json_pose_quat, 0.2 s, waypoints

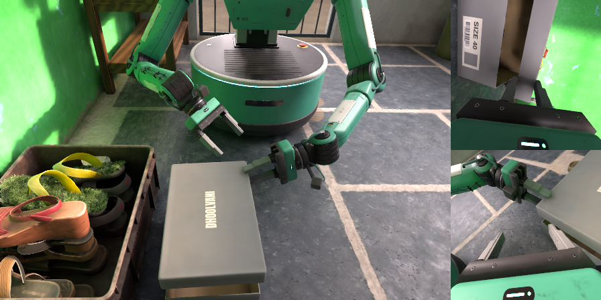R 563 -140 216, 40 69 -60, 80 -58 -14, 94. L 673 -88 187, 20 -94 -28, 6 -27 96, 36. Camera 1238 -175 709, -79 3 -61, 2 100 2
{"right": {"position": [0.563, -0.140, 0.216], "rotation": [0.256, -0.810, -0.378, -0.369], "gripper": 0.094}, "left": {"position": [0.673, -0.088, 0.187], "rotation": [0.596, 0.796, 0.086, 0.064], "gripper": 0.036}}

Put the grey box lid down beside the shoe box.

{"right": {"position": [0.564, -0.210, 0.226], "rotation": [0.150, -0.799, -0.484, -0.322], "gripper": 0.082}, "left": {"position": [0.663, -0.024, 0.184], "rotation": [0.597, 0.795, 0.084, 0.068], "gripper": 0.026}}
